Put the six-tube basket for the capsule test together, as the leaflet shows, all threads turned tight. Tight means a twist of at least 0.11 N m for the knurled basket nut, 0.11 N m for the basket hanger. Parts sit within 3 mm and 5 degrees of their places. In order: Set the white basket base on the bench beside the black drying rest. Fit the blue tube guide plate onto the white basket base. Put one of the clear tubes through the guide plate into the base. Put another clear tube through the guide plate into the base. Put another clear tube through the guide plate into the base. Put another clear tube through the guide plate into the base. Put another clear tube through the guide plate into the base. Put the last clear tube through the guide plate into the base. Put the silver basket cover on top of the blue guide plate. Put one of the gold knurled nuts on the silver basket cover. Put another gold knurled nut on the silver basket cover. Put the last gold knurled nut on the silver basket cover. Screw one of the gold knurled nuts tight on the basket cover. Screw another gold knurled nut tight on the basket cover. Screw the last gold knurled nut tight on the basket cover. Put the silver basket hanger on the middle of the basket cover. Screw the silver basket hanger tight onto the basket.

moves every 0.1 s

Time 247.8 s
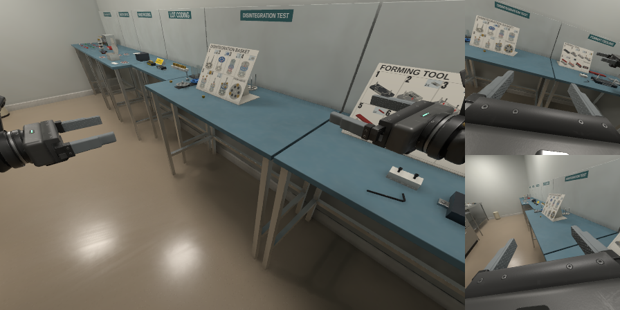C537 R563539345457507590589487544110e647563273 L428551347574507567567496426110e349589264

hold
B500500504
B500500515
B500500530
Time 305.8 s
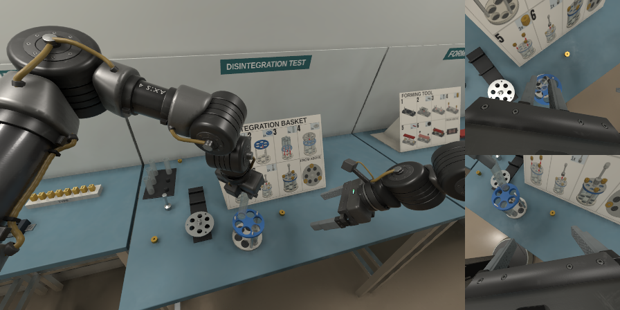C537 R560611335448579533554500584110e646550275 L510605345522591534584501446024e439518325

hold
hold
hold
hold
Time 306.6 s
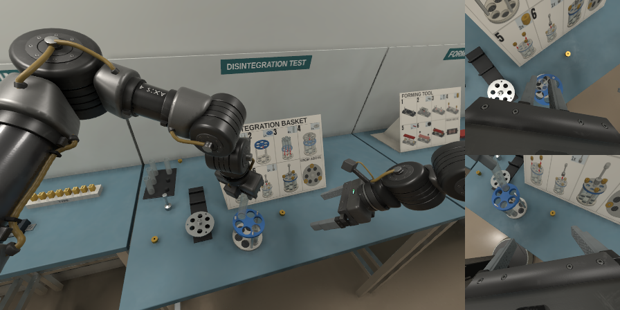C537 R560611335448579533554500584110e646550276 L509606345522591534584501446024e439519326

L501503501
L501502502
L500502501
L500503500
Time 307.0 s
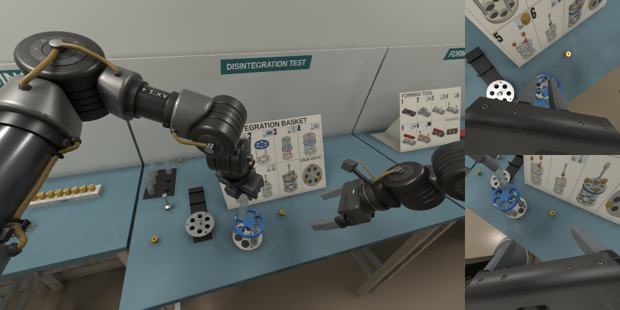C537 R560611335448579533554500584110e646550276 L510607345522591534584501446024e439520326

L499504499
L499504499
hold
hold
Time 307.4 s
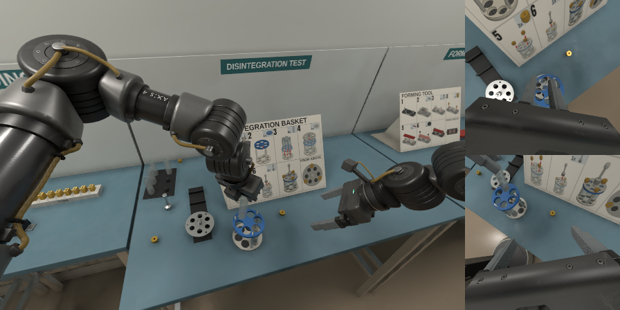C537 R560611335448579533554500584110e646550276 L509608345522591534584501446024e439521327

hold
L498501497504500497500
L496504494508500495500
L495510492510501494500
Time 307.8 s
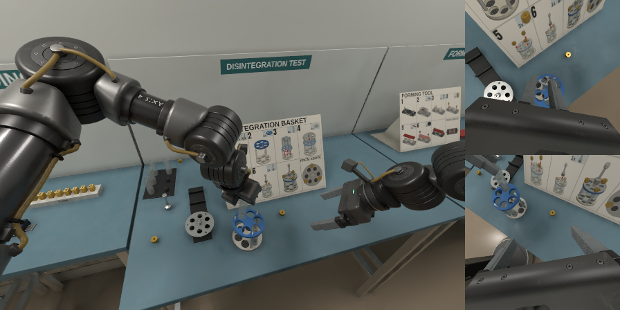C537 R560611335448579533554500584110e646550276 L509609344526588540584501446024e437521327

L495515493510501494500
L496520495508500495500
L498523497505500497500
L499521499503500499500
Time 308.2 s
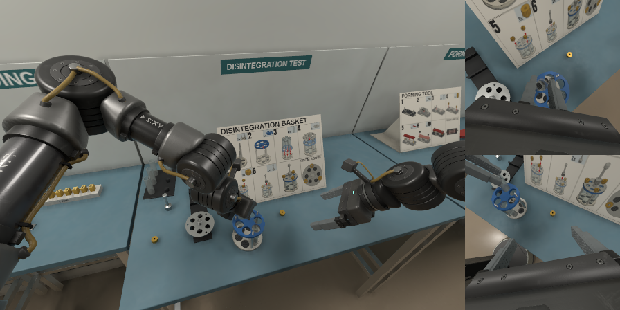C537 R560611335448579533554500584110e646550276 L507617342531582548584501445024e437528329

L500518499
L499513499
L499508499
L500504500
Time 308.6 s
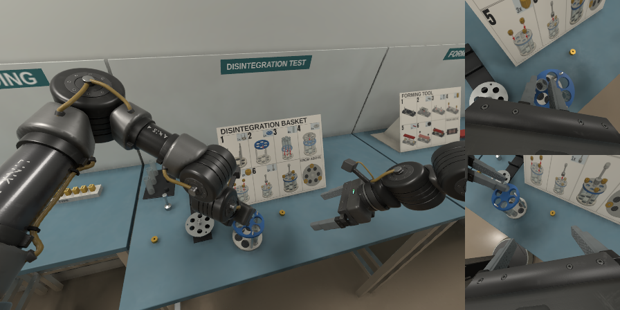C537 R560611335448579533554500584110e646550276 L507621342531582549584502445024e438533331

hold
hold
L500499500
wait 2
L500501500
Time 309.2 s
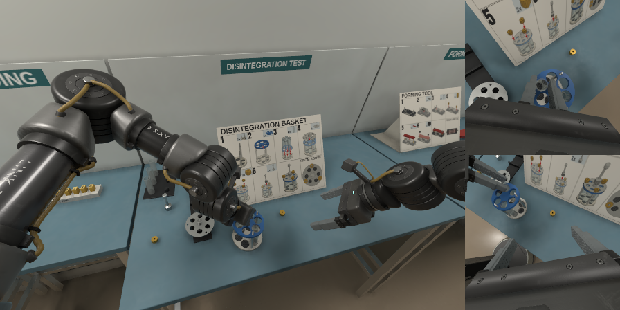C537 R560611335448579533554500584110e646550276 L507622342531582549584502445024e438533331

L501503500
L501504500
L501504500500500500510
L500502500500500500508
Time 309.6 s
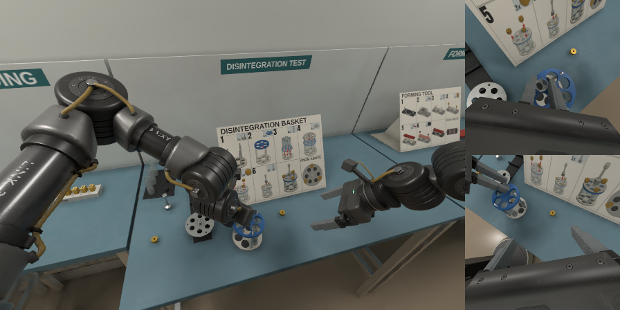C537 R560611335448579533554500584110e646550276 L508623342531582549584502445024e439534331

hold
hold
L500500499
hold
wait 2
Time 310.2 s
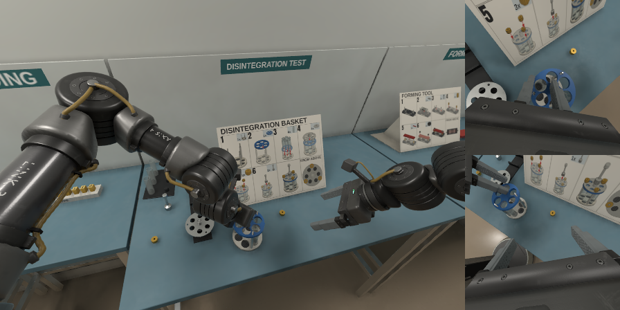C537 R560611335448579533554500584110e646550276 L508623342531582549584502445032e439534331

L499492501
L495484502500499500510e494483496
L479482510500498500500e475483496
L462487518500497500500e455491496
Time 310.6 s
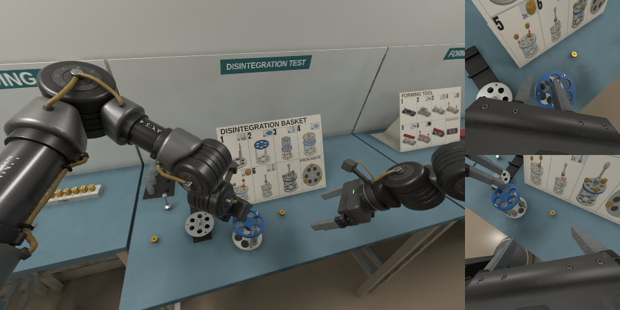C537 R560611335448579533554500584110e645550276 L503618344530582549584502447042e435530330

L449492524500496499500e439500495
L444496526500495499500e436504492
L443498527500495500500e436506489
L445498526500495500500e438507485
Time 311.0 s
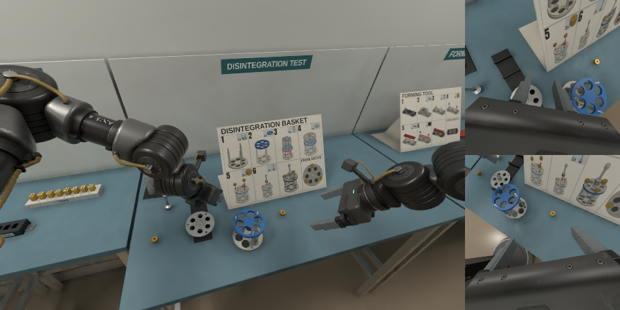C537 R560611335448579533554500584110e646550275 L482616354527582551588501452042e412530327

L446497525500495500500
L445497526500495500500
L444498526500496500500
L444498526500496500500
